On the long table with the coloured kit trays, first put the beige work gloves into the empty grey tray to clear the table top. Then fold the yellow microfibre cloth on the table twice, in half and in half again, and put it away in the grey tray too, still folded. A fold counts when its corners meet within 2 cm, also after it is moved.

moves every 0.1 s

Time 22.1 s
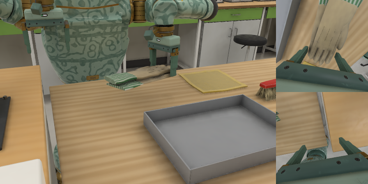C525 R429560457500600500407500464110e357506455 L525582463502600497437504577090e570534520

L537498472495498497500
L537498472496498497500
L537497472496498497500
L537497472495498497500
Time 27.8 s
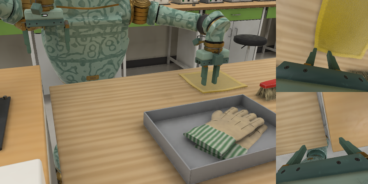C525 R429560457499600500407499464110e357506455 L568597475500600500595499532034e579554545

L500520501
L500514501
L500509501
L500504500
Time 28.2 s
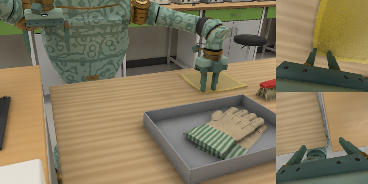C525 R429560457500600500407500464110e357506455 L568604475500600500595500533035e578557546

hold
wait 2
L500502500500500500490
L500503500500500500490
L500503501500500500490
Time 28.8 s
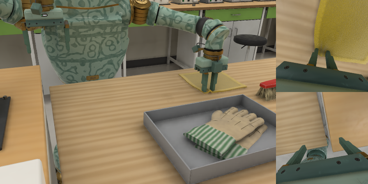C525 R429560457500600500407500464110e357506455 L568604475500600500595500533025e578557546

L500503501500500500490
L500503501501500500491
L500503501501500500492
L500503501500500500495
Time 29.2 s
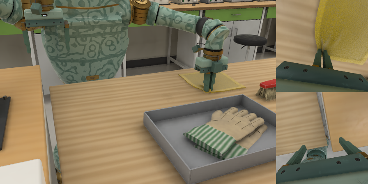C525 R429560457500600500407500464110e357506455 L568604475500600500595500532007e578557546

hold
hold
L504493502
L509485504
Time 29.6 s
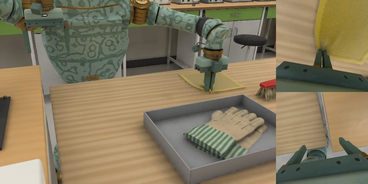C525 R429561457499600500407500464110e357506455 L568603475500600500595500532004e578557546

L514478505500500500490
L517473506
L521473508
L524477509
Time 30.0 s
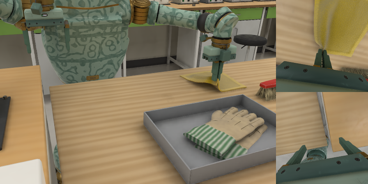C525 R429560457500600500407499464110e357506455 L576593477500600500595500532004e580552549

L528485510
L530494510
L530505511
L528515510
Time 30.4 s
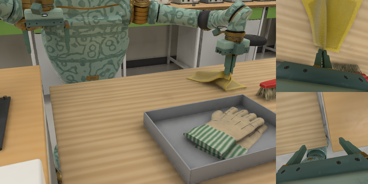C525 R429560457500600500407500464110e357506455 L588590481500600500595500532004e580551552

L524521508
L520523507
L515520506
L510515504
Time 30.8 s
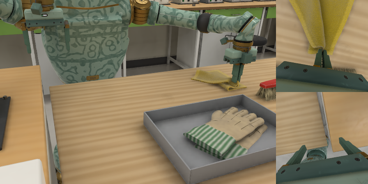C525 R429560457500600500407500464110e357506455 L597599484500600500595500532004e580554554

L505508502
hold
hold
hold
L500500500500500499531
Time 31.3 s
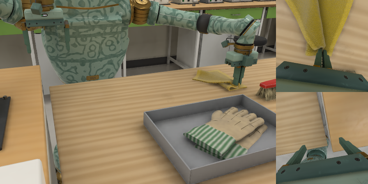C525 R429560457500600500407499464110e357506455 L599601484500600500595500532004e580555554

L500499500
L499498501
L499495501
L499485501
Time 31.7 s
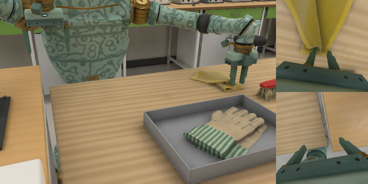C525 R429560457499600500407499464110e357506455 L599601484501600500595499532035e580554554

L496475502500499501500
L485474510500495501500
L472479519500491500500
L463486525501489500500
